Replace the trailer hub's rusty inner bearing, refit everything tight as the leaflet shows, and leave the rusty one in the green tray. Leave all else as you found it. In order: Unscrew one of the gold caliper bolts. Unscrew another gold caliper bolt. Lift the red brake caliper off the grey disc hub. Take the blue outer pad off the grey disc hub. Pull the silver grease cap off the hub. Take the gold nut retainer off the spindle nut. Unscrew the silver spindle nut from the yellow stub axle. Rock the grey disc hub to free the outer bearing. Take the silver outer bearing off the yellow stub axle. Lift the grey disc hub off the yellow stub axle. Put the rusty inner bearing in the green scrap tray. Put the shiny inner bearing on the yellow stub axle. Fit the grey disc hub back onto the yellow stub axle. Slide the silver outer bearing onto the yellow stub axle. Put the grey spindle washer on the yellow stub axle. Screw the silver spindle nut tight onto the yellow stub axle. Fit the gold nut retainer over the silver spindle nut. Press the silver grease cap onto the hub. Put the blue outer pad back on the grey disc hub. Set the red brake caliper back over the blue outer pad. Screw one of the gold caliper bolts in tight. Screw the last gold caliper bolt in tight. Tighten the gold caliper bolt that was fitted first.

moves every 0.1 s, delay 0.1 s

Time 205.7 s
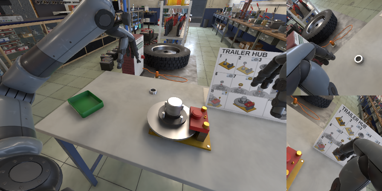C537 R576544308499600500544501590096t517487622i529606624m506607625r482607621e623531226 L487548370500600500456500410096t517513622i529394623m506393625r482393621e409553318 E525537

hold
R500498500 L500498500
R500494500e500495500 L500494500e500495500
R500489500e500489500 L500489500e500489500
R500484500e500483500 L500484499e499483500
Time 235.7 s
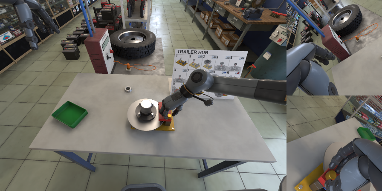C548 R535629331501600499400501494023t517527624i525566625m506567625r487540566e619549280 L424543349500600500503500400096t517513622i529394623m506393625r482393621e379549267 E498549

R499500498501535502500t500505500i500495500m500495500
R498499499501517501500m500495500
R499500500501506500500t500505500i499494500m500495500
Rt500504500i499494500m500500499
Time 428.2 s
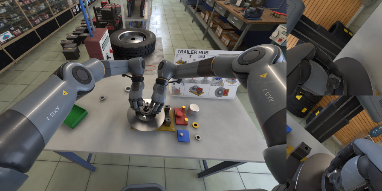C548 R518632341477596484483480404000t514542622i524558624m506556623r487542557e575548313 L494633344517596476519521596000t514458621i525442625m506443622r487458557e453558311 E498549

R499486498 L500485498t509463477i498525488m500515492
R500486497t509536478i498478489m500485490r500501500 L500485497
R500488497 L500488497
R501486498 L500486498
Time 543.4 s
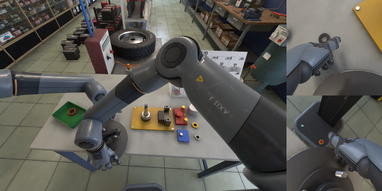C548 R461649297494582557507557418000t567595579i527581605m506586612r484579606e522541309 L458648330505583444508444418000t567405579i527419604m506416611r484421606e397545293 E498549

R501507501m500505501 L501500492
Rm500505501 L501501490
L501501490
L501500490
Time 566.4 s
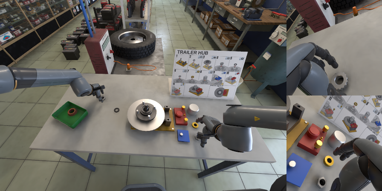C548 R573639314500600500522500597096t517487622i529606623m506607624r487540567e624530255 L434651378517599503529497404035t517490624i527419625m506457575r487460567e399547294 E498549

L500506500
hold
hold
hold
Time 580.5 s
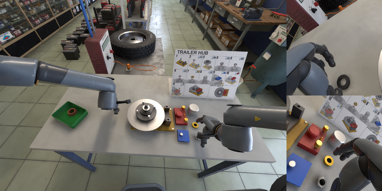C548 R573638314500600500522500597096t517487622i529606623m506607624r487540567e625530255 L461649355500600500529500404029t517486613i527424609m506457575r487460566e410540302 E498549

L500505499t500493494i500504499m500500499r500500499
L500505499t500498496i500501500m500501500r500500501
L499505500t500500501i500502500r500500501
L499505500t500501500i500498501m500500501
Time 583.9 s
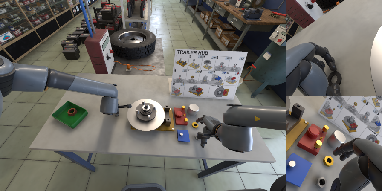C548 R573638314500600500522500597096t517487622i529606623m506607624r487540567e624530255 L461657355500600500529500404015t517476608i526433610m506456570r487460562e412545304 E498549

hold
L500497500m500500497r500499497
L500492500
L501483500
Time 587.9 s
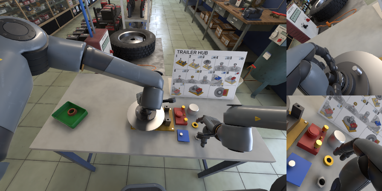C548 R573638314500600500522500597096t517487622i529606623m506607624r487540567e624530255 L506631342500600500529500404015t518476608i526435609m506455565r487458558e439533311 E498549

hold
L500500500
hold
hold
Lt501498499i500504499m500500501r500500501
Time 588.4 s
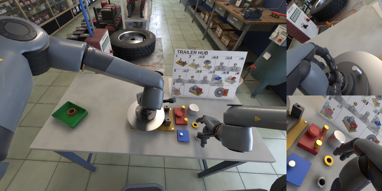C548 R573638314500600500522500597096t517487622i529606623m506607624r487540567e624530255 L506631342500600500529500404015t518476608i526435609m506455565r487458558e440533311 E498549

Lt501497499
hold
Lt500498499i500504498m500501501
Lt500499499i500503499r500501501
Li500501500m500499500r500500501
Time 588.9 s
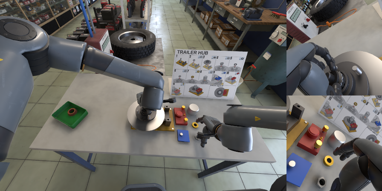C548 R573638314500600500522500597096t517487622i529606623m506607624r487540567e624530255 L506631342500600500529500404014t519476608i526434609m506456566r487458559e439533311 E498549

Lt500501500i500499500m500499499r500500499
Li500499500r500499499
Lt500502500i500498500
Lt500503500i500498500
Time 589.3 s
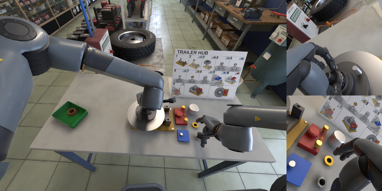C548 R573638314500600500522500597096t517487622i529606623m506607624r487540567e624530255 L506631342500600500529500404017t519477609i526433610m506455566r487458558e439533311 E498549

Lt500506500i501493499m500501502r500501501
Lt499508500i501490499m500501505r500501504
Lt499505500i501492500m500500506r500502506
Lm500500502r500501505
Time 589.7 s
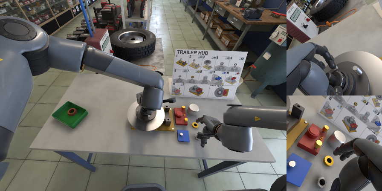C548 R573638314500600500522500597096t517487622i529606623m506607624r487540567e624530255 L506631342500600500529500404028t518485608i527424609m506456569r487459561e439533311 E498549

L500499500i500499500m500500503r500501504
L500491500t500499499m500500504
L500480500m500500504
L500474500m500500503
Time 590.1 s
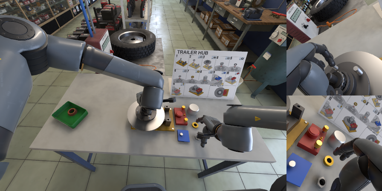C548 R573639314500600500522500597096t517487622i529606623m506607624r487540567e624530254 L506628341500600500529500404029t518485608i527422609m506456573r487460566e438530310 E498549

L500476499
L500485499
L500495500
hold
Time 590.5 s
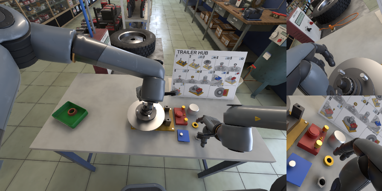C548 R573638314500600500522500597096t517487622i529606623m506607624r487540567e625530255 L506620342500600500529500404029t518484608i527422609m506456575r487460566e436527309 E498549

hold
hold
hold
R500501500t500505501i499490501m500494500 L489491499
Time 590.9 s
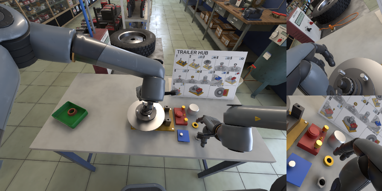C548 R573638314500600500522500597096t517487622i529606623m506607624r487540567e624530255 L506620342500600500529500404029t518484608i527422609m506456575r487460566e436527308 E498549

R500502500t500511502i499485501m500488500 L476483499
R499502500t500511501i499486500m500487500 L460487499
R499501500t500512500i499488500m500487500e500502501 L446495498
R499501500t500512500i499487500m500488500e501503499 L441498498
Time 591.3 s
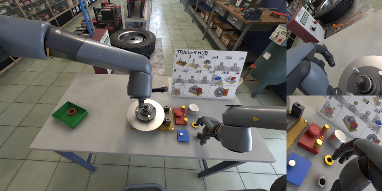C548 R573639314500600500522500597074t517500623i527588624m506592624r487540567e624530256 L490615341500600500529500404029t518484608i527422609m506456575r487460566e421522302 E498549

R500502499t500513500i499487500m500488500e501502501 L440499497e453492469
R501502500t500514500i499493500m500488500e500501502 L441499497
R501502500t500512500i500495500m500489500e500501502 L442499497500500501500
R500502500t500503500i500497500m500495500e500502502 L441499497
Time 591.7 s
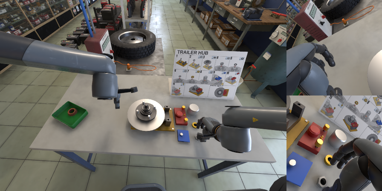C548 R573640314500600500522500598044t517516623i526576624m506577624r487540567e624531256 L464614340500600500529500404029t518484608i527422609m506456575r487460566e400520287 E498549

R500502500t500502500m500497500e500502502 L440499497
R500502499t500501500e500502501 L440499497
R500502499t501514498i499493499m500493498r500500498e500502501 L440499497
R500502500t500501500i500500501m500499500r500500501e500502502 L441499497
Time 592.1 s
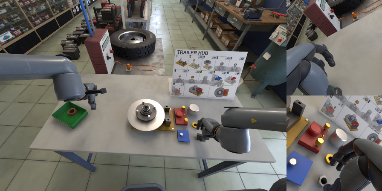C548 R573641314500600500522500598035t517521623i526572624m506572624r487540566e625532257 L438614339500600500529500404029t518484608i527422609m506456575r487460566e384523265 E498549

R501503500t500511498i500495499m500495499r500500499e500502502 L445499497
Rt499495501i500503500m500503501r500500501 L466500498
L489500499
Rt500494501 L500500501
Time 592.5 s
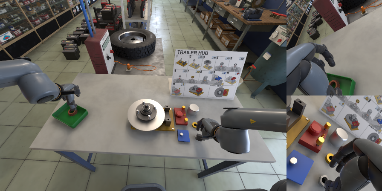C548 R574642314500600500522500598034t517522623i526572624m506572624r487540566e625532258 L423614338501600500529500404029t518484608i527422609m506456575r487460566e380527252 E498549

hold
hold
hold
R499499500
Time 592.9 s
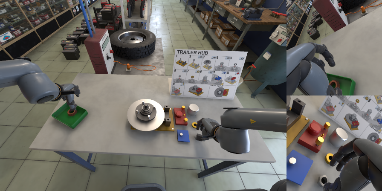C548 R573642314500600500522500598037t517520624i526574624m506573624r487540567e625532257 L423614338500600500529500404029t518484608i527422609m506456575r487460566e379527252 E498549

hold
hold
R500500500
hold
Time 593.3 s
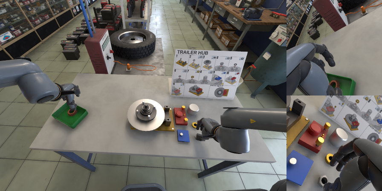C548 R573642314500600500522500598037t517520624i526574624m506573624r487540567e624532257 L423614338500600500529500404029t518484608i527422609m506456575r487460566e379527252 E498549

hold
R501506500499514499500e495504524
R501513501499526499500e490509545
R500518501499519500500e490511539
R499519501e492510526
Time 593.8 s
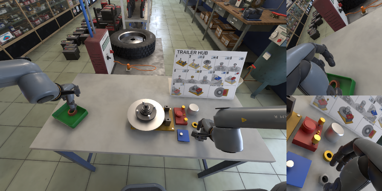C548 R573646315500600500543500590037t517520624i526574624m506573624r487540567e622535271 L423614338500600500529500404029t518484608i527422609m506456575r487460566e379527252 E498549

R500519499500501500500
R501517498t500504500i500498500m500498500
R500510498t500506500i500496500m500495500
hold
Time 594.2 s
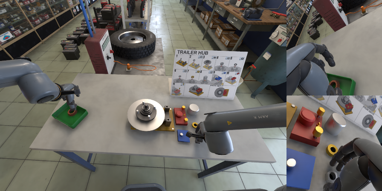C548 R573653315500600500546500589034t517522624i526572624m506572624r487540567e620539277 L423614338500600500529500404029t518484608i527422609m506456575r487460566e379527252 E498549

Rt500505500i500496500m500496500
Rt500504500i500496500m500496500
Rt500504500i500496500m500496500
Rt500504500i500496500m500495500
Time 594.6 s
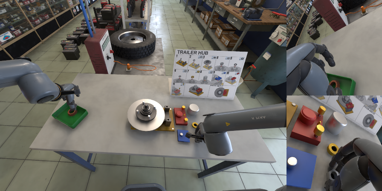C548 R573653315500600500546500589023t517528624i526569624m506567624r487540567e620539277 L423614338500600500529500404029t518484608i527422609m506456575r487460566e379527252 E498549

Rt500499500i500496500m500501500
Ri500496500m500501500
Ri500496500
Ri500495500
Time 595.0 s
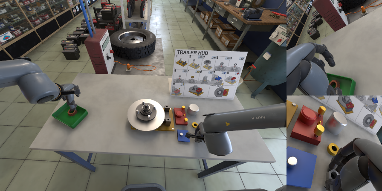C548 R573653315500600500546500589022t517527624i525565625m506567624r487540567e620539277 L423614338500600500529500404029t518484608i527422609m506456575r487460566e379527252 E498549

hold
Ri500495500
Ri500495500
Ri499494500
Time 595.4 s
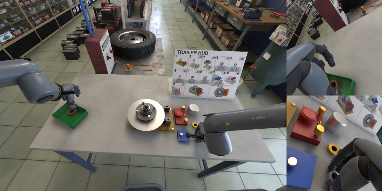C548 R573653315500600500546500589020t517527624i525560625m506567625r487540567e620539277 L423614338500600500529500404029t518484608i527422609m506456575r487460566e379527252 E498549

Ri499494500
Ri499493499
Rt500507498i500496498m500497499
Rt501517496i499493497m500492498r500500497
